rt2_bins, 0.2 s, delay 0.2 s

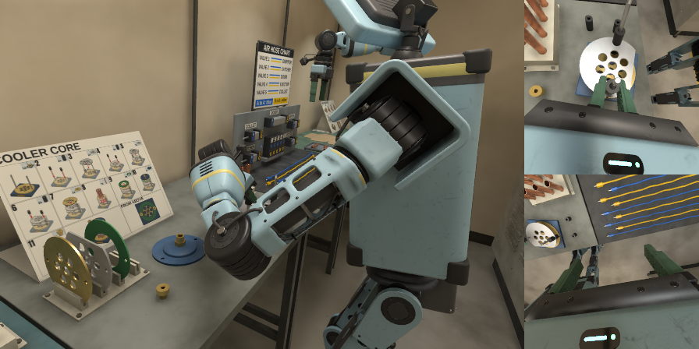R 339 -369 405, 0 0 -100, 0 -100 0, 110. L 376 64 119, -17 -65 -74, -97 26 0, 20. Base. Camera -26 836 493, 41 -85 -32, -89 -46 9

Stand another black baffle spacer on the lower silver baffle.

0 128 128 128 128 128 128 0 128 128 125 128 128 128 229 128 128 128
